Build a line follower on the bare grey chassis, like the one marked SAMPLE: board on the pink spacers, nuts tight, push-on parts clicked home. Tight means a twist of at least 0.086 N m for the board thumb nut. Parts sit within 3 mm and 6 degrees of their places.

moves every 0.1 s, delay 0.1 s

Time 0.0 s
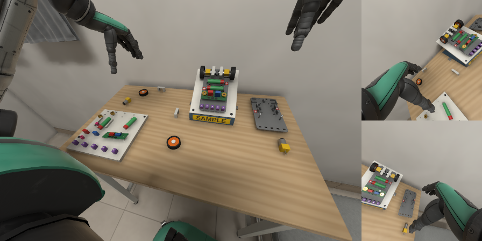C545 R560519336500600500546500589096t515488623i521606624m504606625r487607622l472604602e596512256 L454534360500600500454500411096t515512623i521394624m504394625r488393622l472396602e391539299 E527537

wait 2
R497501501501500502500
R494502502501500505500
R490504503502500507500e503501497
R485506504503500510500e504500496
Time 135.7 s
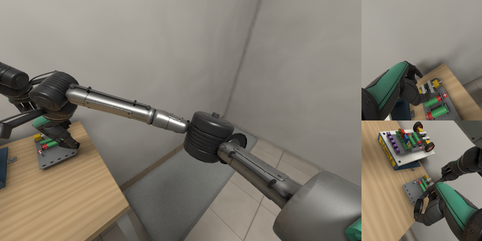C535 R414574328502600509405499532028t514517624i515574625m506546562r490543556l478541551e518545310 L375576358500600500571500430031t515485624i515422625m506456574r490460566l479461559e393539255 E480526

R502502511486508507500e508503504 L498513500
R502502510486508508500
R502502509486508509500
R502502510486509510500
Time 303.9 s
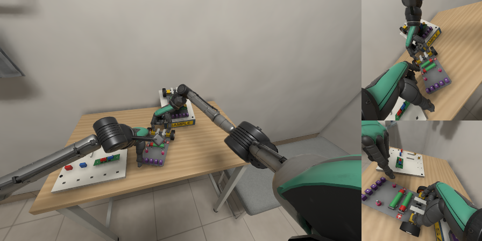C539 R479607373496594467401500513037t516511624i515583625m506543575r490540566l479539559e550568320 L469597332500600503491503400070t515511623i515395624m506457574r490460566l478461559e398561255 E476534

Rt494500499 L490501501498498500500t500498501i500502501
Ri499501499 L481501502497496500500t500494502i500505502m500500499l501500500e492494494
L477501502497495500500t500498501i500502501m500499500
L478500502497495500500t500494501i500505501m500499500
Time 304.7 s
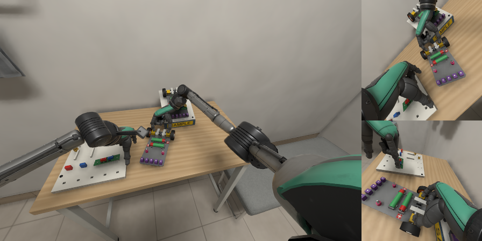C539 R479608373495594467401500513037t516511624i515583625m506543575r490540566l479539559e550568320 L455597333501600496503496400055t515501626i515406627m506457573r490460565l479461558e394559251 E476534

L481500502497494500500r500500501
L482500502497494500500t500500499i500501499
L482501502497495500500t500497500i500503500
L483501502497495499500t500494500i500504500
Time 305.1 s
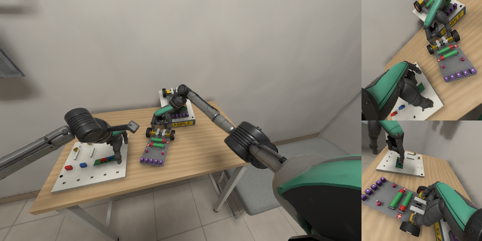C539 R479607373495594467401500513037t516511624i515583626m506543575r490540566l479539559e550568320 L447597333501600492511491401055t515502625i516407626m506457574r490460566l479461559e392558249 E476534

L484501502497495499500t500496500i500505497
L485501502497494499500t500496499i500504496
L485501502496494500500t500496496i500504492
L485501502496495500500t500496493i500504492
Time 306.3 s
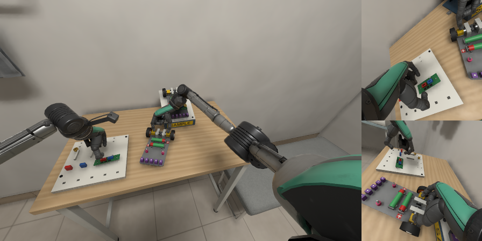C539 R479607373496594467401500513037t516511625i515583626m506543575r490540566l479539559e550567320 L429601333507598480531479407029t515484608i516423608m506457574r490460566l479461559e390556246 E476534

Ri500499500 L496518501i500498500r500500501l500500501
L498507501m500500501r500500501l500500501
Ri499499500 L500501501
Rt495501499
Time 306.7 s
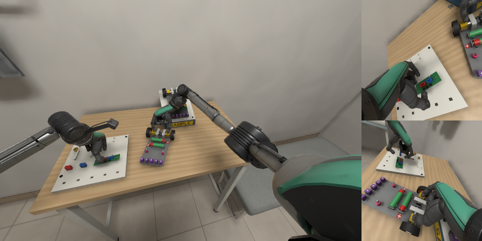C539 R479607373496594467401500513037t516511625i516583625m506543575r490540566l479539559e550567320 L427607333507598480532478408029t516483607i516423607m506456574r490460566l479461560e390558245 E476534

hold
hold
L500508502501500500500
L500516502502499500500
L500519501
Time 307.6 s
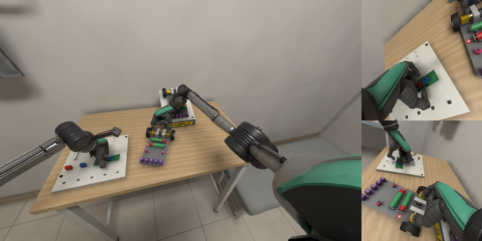C539 R479607373495594467401499513037t516511624i515582625m506543575r490540566l479539559e551568320 L427615333507598482533481407029t516483607i516423607m506457574r490460566l479461560e390561244 E476534

L500503501
hold
Lt500496499i500502500
Lt500494499i500504500
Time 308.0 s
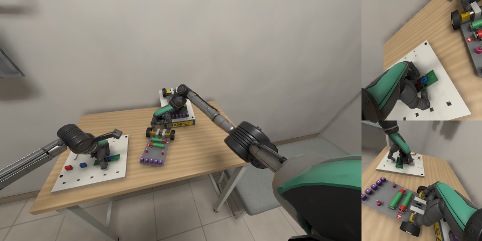C539 R479607373496594467401500513037t516512625i515582625m506543575r490540566l479539559e550567320 L427616333506598483533482407028t516483607i516423607m506457574r490460566l479461560e391562244 E476534

Li500504501
Li500504501
Li500504501
Li500505500
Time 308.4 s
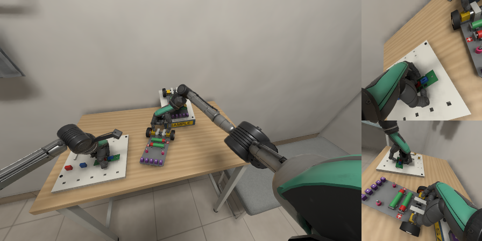C539 R479607373496594467401500513037t516511625i515582625m506543575r490540566l479539559e550567320 L427616333507598483533481407020t516478606i517428607m506457574r490460566l479461560e391562244 E476534

Lt500504500i501505500
Lt500501500i500501500
Lt500497499i500501499m500500499r500500499l500500499
Ri500500499 Li500502499m500500497r500500497l501500497
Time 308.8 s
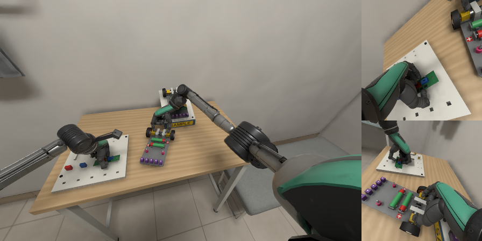C539 R479607373496594467401500513037t516511625i515582625m506543575r490540566l479539559e550567320 L427617333507598482533481407020t516479606i517432607m506457574r490460566l479461559e391562244 E476534

Rt496502499 Lt501495499
Li501504500m500500497r500500497
Lm500500497r500500497l500499498
Ri500500501 Lt500496500i500502500m500500497
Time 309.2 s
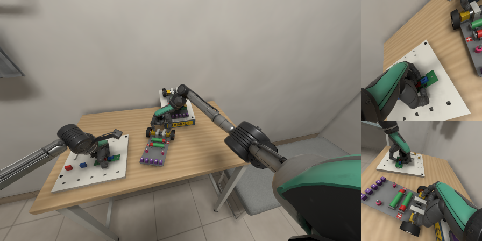C539 R479608373496594467401500513037t516512624i515582624m506543575r490540566l479539559e550567320 L427617333507598482533481407015t517476606i518434606m506457571r490460563l479461557e391562244 E476534

Li500502500r500499498l500499498
Lt500496499i500502500m500500498
Rt496502501 L499498502i500502500
Rt495502501 L499494502t501496499i500502500
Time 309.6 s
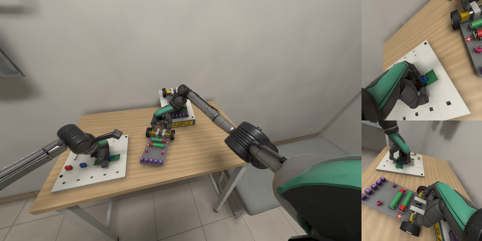C539 R479607373495594467401499513036t516511624i515582625m506543575r490540566l479539559e551568320 L427617333507598482533481407011t517473606i518437606m506457568r490459560l479460554e391562244 E476534

L500491502i500503500
L500489501t501497499i501504499r499499499
L500480501t500496499i501505499m500499498r499499498l500499499
L502470502t500495498r500499497l500499498e496487504
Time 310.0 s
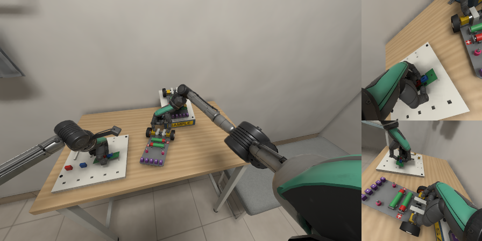C539 R479607373496594467401500513036t516512625i515582625m506543575r490540566l479539559e551568320 L427612333507598482533481407009t518471606i518437607m506457567r490459560l479460554e390561244 E476534

Ri500501500 L511465505502502500500i501506498m500500497e498486508
L522467507503506501500m500499498r500499498l500499498
L537478510505511501500
L547490512507514502500
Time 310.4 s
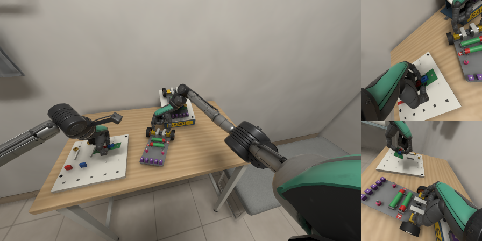C539 R479607373496594467401500513036t516512625i515582625m506543575r490540566l479539559e551567320 L434598335505599486527485405009t518471607i518437607m506455564r490458557l478458552e390556247 E476534

L552497514508515502500
Rt495501500 L553500514508515501500e517504519
Ri499502500 L553501514509516500500e518504518
L552503513509516500500t500495498i501506498m500500499r500499499e519506517
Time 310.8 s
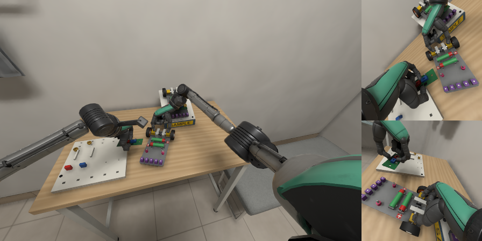C539 R479607373496594467401500513036t516512625i515582625m506543575r490540566l479539559e551568320 L455597340500600497506497400009t518470607i518437607m506455564r490458557l478458551e396558255 E476534

L546511511508514500500e518510513
L537521509507511500500e515512508
Ri500501500 L523528507505507499500t499496498i500505498
L510531504i500504498m500501502r500501501l501501501
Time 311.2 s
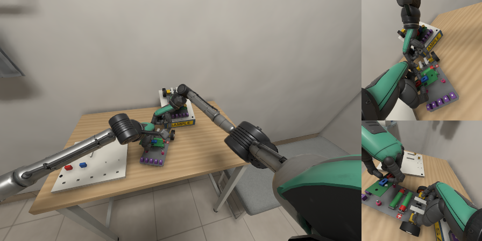C539 R479607373496594467401500513036t516512625i515583625m506543575r490540566l479539559e550567320 L472601344500600507488507401009t518471607i518438607m506455563r490457556l478458551e404561261 E476534

Rt495500499 L503521502
L500509501m500501503r500501502l501501502
hold
L499501501
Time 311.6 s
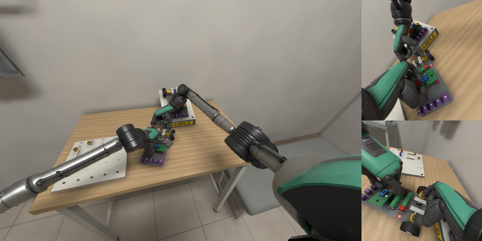C539 R479607373495594467401499513037t516511624i515582625m506543575r490540566l479539559e551568320 L475609345501600508486509401009t517471607i518437607m506456565r490458558l479459553e406565261 E476534

Rt495501500
Ri501501500
L499501501
hold
Rt495501501 L499501501t500497498m500500501r500500501l500501501
hold
Rt495502501
hold
Ri499500501 L500502500500499502500
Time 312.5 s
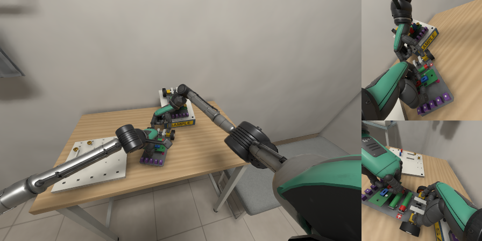C539 R479607373496594467401500513037t516511625i516583625m506543575r490540566l479539559e551567320 L475609345501600509486509401009t517471607i518437607m506456567r490458559l478460554e406565260 E476534

L500503497500497505500
L500505496500497505500
L500507498
Rt495501499i499499499 L500506500
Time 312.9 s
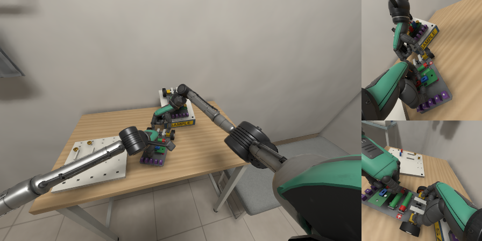C539 R479607373495594467401500513037t516512625i515583626m506543575r490540566l479539559e550567320 L474610343496600509489508401009t517471607i518437607m506456567r490458559l478460554e407565261 E476534

hold
hold
Ri500499500
hold
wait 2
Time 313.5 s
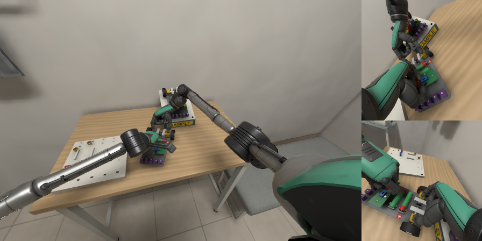C539 R479607373495594467401499513037t516511624i515583625m506543575r490540566l479539559e551568320 L475611343496600509489508401009t517471607i518437607m506456567r490458559l478460554e407566261 E476534

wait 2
L500504501
L500507501i501504499
Ri500498500 L500506501t500499500i500501500
Rt496502501 Lt500501500i500499500
Lt500502500
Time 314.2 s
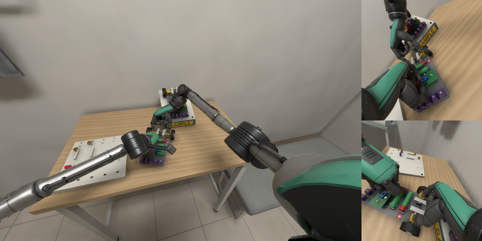C539 R479607373495594467401499513037t516511624i515583625m506543575r490540566l479539559e551568320 L475613343496600509489508401009t517471607i518437607m506456567r490458559l478460554e407567260 E476534

Lt500503500i500498500
Rt495502500 Lt500503500i500497500
Lt499506501i499494500m500500501r500500501l500500501
Lt498511501i498490500m500500504r500502503l500501502
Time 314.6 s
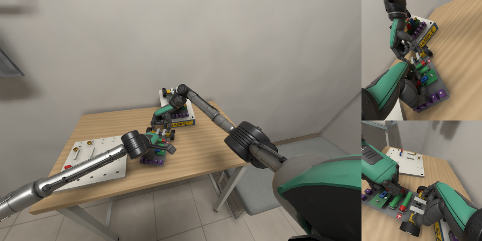C539 R479607373496594467401500513036t516511625i515582625m506543575r490540566l479539559e550567320 L475613343496600509489508401011t517472607i518436607m506456567r490458559l478460554e407567260 E476534

Lt498512500m500500505r500502503l501501503
Lt499511500m500500505r500502503l501501503
Lt500507499r500500502
Ri499500500 Lt501505499m500500502r500500502l500500502
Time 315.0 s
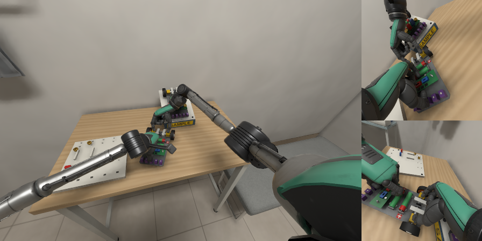C539 R479607373496594467401500513036t516512625i515582625m506543575r490540566l479539559e550567320 L475613343496600509489508401025t515481607i516426608m506456571r490460562l479461557e407566261 E476534

Ri499500500 L500502500t502504498r500500502
Ri500501500 L500494500m500500501
Rt495501499 L500485501t502502498r500500501l500500501
L499474502t500499499
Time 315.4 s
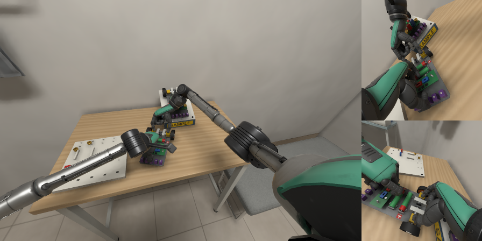C539 R479607373496594467401500513036t516512625i515582625m506543575r490540566l479539559e550567320 L475611343496600508489508401029t517485607i516425608m506456574r490460565l479461559e407566261 E476534

L500470502t499497499e496486505
L500471502e497485506
L500478502
L500488501t500499500
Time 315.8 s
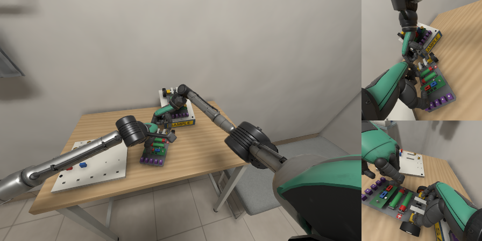C539 R479607373495594467401499513037t516511624i515582625m506543575r490540566l479539559e551568320 L475599343496599509489509401026t516482606i516425608m506456574r490460566l479461560e406561263 E476534

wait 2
Rt495502501
hold
Lt500502504i499497506
Lt502509513i498487514
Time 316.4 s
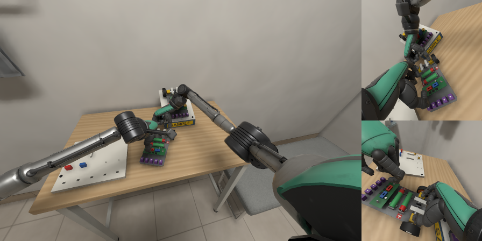C539 R479607373495594467401499513037t516511624i515582625m506543575r490540566l479539559e551568320 L475597343496600509489508401026t516481606i516425608m506456574r490460566l479461560e406560263 E476534

Rt495501500 Lt500520517i498476516
Lt500526512i500475509
Lt500521504
Lt499510500i501494499
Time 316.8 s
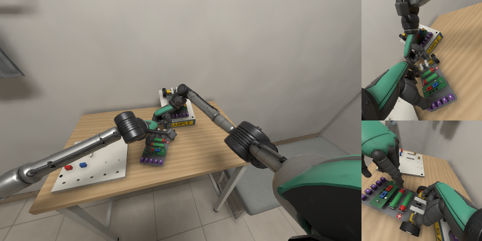C539 R479607373496594467401500513036t516512625i515582625m506543575r490540566l479539559e550567320 L475597343496600509489508401057t517500624i514400625m506456574r490460566l479461560e406560263 E476534

Lt498505499
hold
L498500502t499499501i500502501
Rt495500499 L488500502500502500500
L476501502499504499500
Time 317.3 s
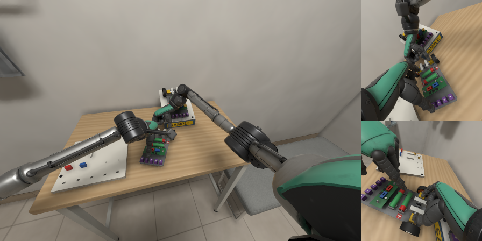C539 R479607373496594467401500513036t516512625i515582625m506543575r490540566l479539559e550567320 L475597343496600509489508401072t515512623i515394624m506456574r490460566l479461560e406560263 E476534

L468501502499506499500t500496501i500503501
L465501502499506500500t500492502i500508502m500500498r500499499l500499499
L464501502499506500500t500496501i500505501m500500501r500500501l501500500
L465501502499506499500t500497501i500503501m500501500r499500500
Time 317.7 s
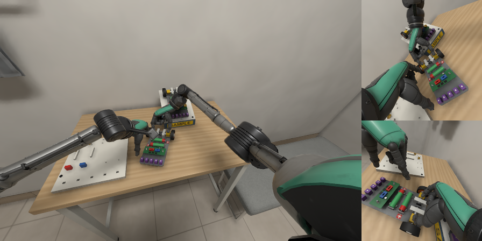C539 R479607373495594467401499513037t516511624i515582625m506543575r490540566l479539559e551568320 L463597343496600508482508402064t515507625i515399625m506456574r490460565l479461559e399559257 E476534

L466501502499507499500t500494501i500505501m500500499r500500499l500500499
L466501502499507500500t500498499i500503499m500500501r500500501l499500500e485491485
Rt495501501 L467501502499506500500t500500499i500501499m500500501r500500501l500500501
L468501502499506500500t500501499i500500499l500500501
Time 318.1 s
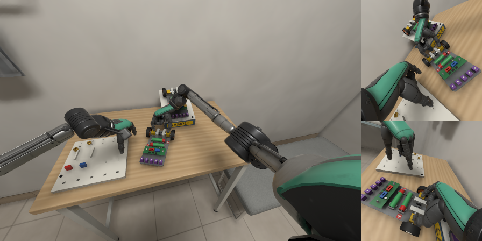C539 R479607373495594467401499513037t516511624i515582625m506543575r490540566l479539559e551568320 L449597344498600507472506404054t515500626i515407627m506456573r490460565l478461559e392556249 E476534

Rt495502501 L469501503499506499500t500498500i500503500
L470501502499506499500t500496500i500505500
L471501502499506500500
Rt495501500 L471501502499506500500t500495500i500504500
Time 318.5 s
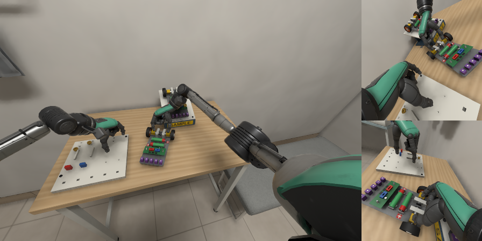C539 R479607373496594467401500513037t516512625i515582625m506543575r490540566l479539559e551567320 L436597344499600507464506407052t515500625i515409626m506457574r490460566l478461560e388554244 E476534

L473500503499506500500t500497500i500504500
L473501502498506500500t500495500i500504500
L474501502499507500500t500497500i500504500
L475501502499507500500t500495500i500504500
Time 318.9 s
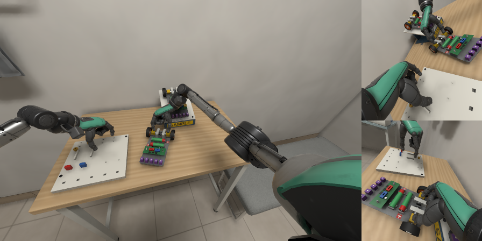C539 R479607373496594467401500513037t516512625i515582625m506543575r490540566l479539559e551567320 L425597344499600505456505410046t515496625i515413626m506457574r490460566l478461560e386553242 E476534

Rt495500499 L476501502499506500500t500497500i500505500
L477500502499506500500t500495500i500504500
L476501502499506500500t500492500i500505500
L475501502499506500500t500499500i500503500
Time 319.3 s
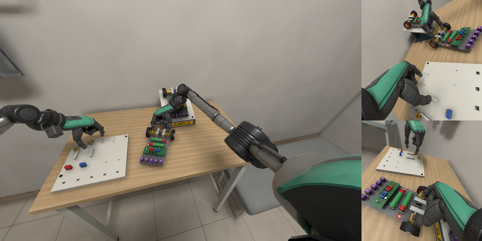C539 R479607373496594467401500513037t516511624i515582625m506543575r490540566l479539559e551567320 L414597345500600504447504415038t515491625i515419626m506457574r490460566l478461560e386553241 E476534

L474501502499506500500t500495499i501508499m500500498r500499498l501500498e501495505
L472501502498506500500t500499500i500504500m500499500r500499500l501500500
L470502502498506500500t500496500i500505500m500499500r500500501
Rt495501500 L470503502499506500500t500494500i500504500m500500501r500500501l500500501
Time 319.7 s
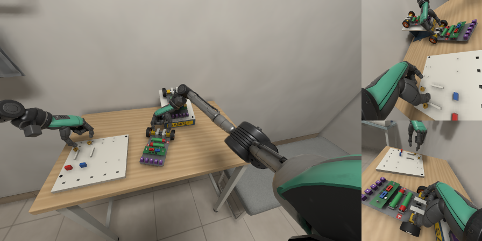C539 R479607373495594467401499513037t516511624i515582625m506543575r490540566l479539559e551568320 L403597345500600502439502421029t515485624i516426625m506456573r490459565l479461559e386552243 E476534

L473506502499506501500t500495500
Ri500501501 L477509502499506501500t500495500i500503500
L484515502t499496500
Rt495502501 L489518502500502500500t500499500i499500500
